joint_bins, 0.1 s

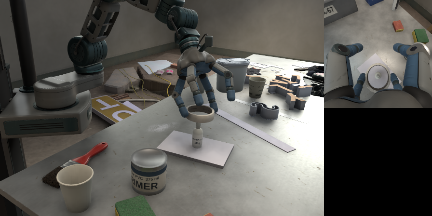R joints -46 86 24 91 27 28 152, 504 -333 160, 14 -63 -76, -80 37 -46, 113, tips 0 -66 158, 66 0 157, 0 66 158, -66 0 158. Torso joints 466. Camera 248 -1027 450, 18 91 -39, 98 -18 2

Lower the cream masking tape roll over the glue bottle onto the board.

127 130 134 133 126 118 133 155 128 128 128 128 128 128 128 128 128 128 128 128 128
